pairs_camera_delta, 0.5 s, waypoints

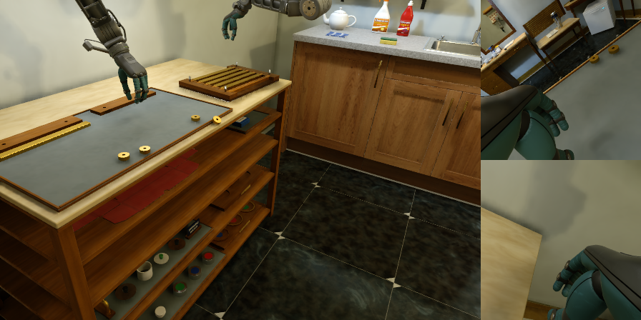R -53 -618 1709, -5 87 50, -67 -40 62, 26, tips 15 27 124, 24 67 125, 6 67 125, -10 40 66. L -349 -205 1117, -4 87 49, -84 -29 45, 27, tips 15 -26 124, 24 -68 125, 6 -68 125, -10 -40 66. Base. Camera 1295, 5 -87 -50

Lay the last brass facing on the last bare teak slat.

R: position x=+0 y=+0 z=+0 grip=+1 index index_x=+0 index_y=+0 index_z=+0 middle middle_x=+0 middle_y=-1 middle_z=+0 ring ring_x=+0 ring_y=+0 ring_z=-1 | L: position x=-139 y=+68 z=-123 rotation rx=+0.1 ry=-0.9 rz=-0.6 grip=+1 thumb thumb_x=+0 thumb_y=+0 thumb_z=+0 index index_x=+0 index_y=+0 index_z=+0 middle middle_x=+0 middle_y=+0 middle_z=+0 ring ring_x=+0 ring_y=+0 ring_z=+0 | base forward=+0 left=+0 turn_left=+0.0
